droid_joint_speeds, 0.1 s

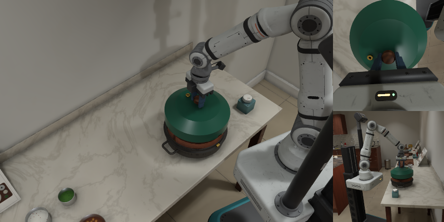R joints -36 12 123 0 45 -61, 389 241 214, 0 0 -100, -99 -13 0, 35. Torso joints 520. Base. Camera -339 706 1128, 60 -27 -75, -42 -91 0

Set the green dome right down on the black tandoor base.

[-0.02, 0.00, 0.02, 0.00, -0.03, 0.02, 1.00, 0.000, 0.000, 0.000, 0.00]
